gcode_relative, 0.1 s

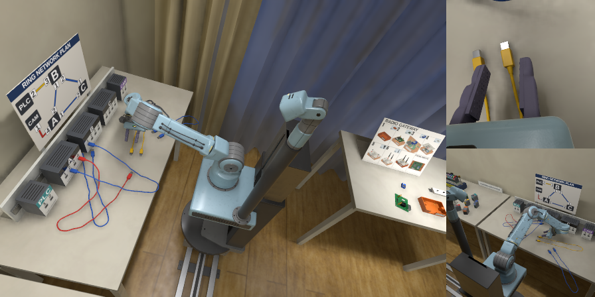R 576 -63 57, -10 81 -57, 99 12 0, 37. Base. Camera 195 690 1105, -8 -63 -77, -96 -15 22

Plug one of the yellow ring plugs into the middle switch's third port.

G91 G1 X-3.9 Y4.3 Z-6.1 A0.0 B0.0 C0.0 S32.9
